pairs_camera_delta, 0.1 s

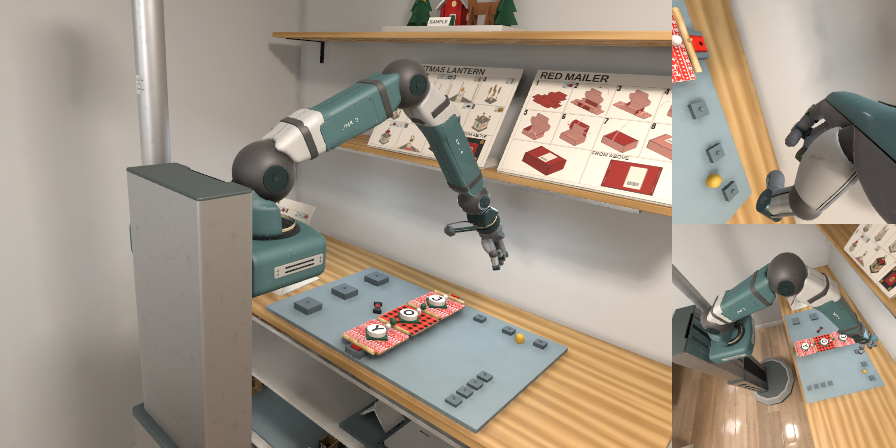R 435 118 1323, 31 95 4, 46 -19 87, 20, tips 17 23 107, 17 72 108, 6 43 74. Base. Camera 1582, 5 -95 -30

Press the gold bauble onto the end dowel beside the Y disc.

position x=+41 y=+39 z=-9 rotation rx=-0.1 ry=+3.1 rz=+0.8 grip=+1 thumb thumb_x=+0 thumb_y=+0 thumb_z=+0 index index_x=+0 index_y=+0 index_z=+0 middle middle_x=+0 middle_y=+0 middle_z=+0 | base forward=+0 left=+0 turn_left=+0.0
